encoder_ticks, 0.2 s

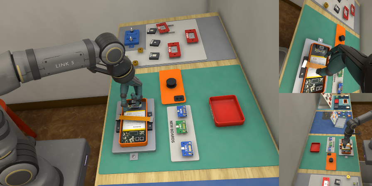R joints -28 -1 1 103 -1 65 -29, 378 166 65, -15 -42 -90, 54 72 -43, 30, tips 12 10 104, 12 69 106, 6 36 62. Torso joints 376. Camera 493 -332 611, -12 70 -70, 99 3 -14
1735,2032,2055,3215,2042,2791,1721,30,12,10,104,12,69,106,6,36,62,376

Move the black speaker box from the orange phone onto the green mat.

1735,1961,2091,3311,1973,2658,2039,30,12,10,104,12,68,106,6,36,62,376
